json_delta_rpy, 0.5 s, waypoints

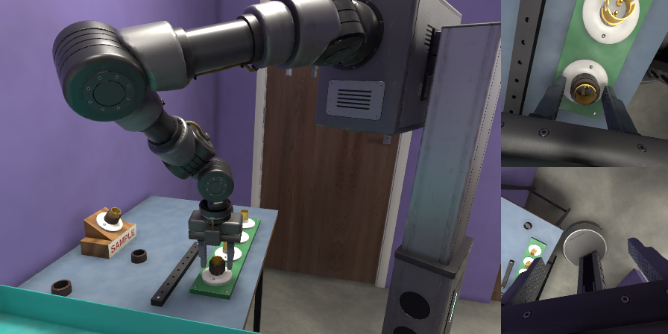R 453 -239 485, 0 0 -100, -26 -97 0, 110. L 240 358 50, 8 -11 -99, -79 -61 1, 49. Camera -242 795 453, 65 -72 -26, -74 -68 4

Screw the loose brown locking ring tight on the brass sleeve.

{"right": {"position": {"x": -0.1, "y": -0.1, "z": 0.0}}, "left": {"position": {"x": -0.2, "y": 0.1, "z": -0.2}, "rotation": {"roll": 2.9, "pitch": 2.1, "yaw": 30.5}}}
